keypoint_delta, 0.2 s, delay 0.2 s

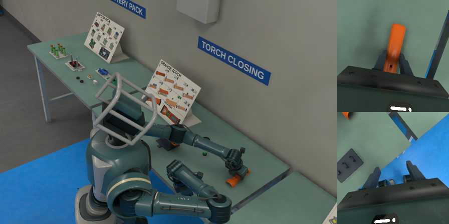R 170 1247 1107, 41 91 8, 19 0 -98, 72. L 436 1323 1330, 31 90 31, 70 1 -71, 34. Base. Camera 1339, 3 58 82, 100 -5 0

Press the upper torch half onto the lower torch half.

L475473517490502496512502485 B500500500
